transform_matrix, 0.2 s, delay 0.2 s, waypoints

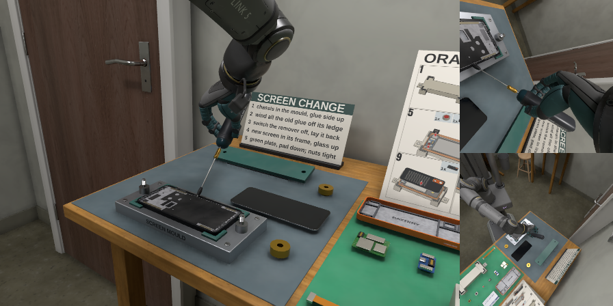R 567 210 118, 42 18 -89, -38 92 0, 21, tips 11 21 104, 20 54 105, 5 55 106. Base. Camera 255 -271 286, 52 78 -34, 83 -55 2
matrix: -0.822 -0.384 0.420 0.567 -0.341 0.923 0.178 0.210 -0.456 0.003 -0.890 0.118; gripper: 0.021; thumb: 0.011 0.021 0.104; index: 0.020 0.054 0.105; middle: 0.005 0.055 0.106
base: 0.000 0.000 0.000

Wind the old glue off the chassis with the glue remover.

matrix: -0.822 -0.383 0.421 0.566 -0.343 0.924 0.172 0.214 -0.455 -0.003 -0.891 0.118; gripper: 0.007; thumb: 0.012 0.037 0.100; index: 0.018 0.047 0.103; middle: 0.005 0.047 0.102
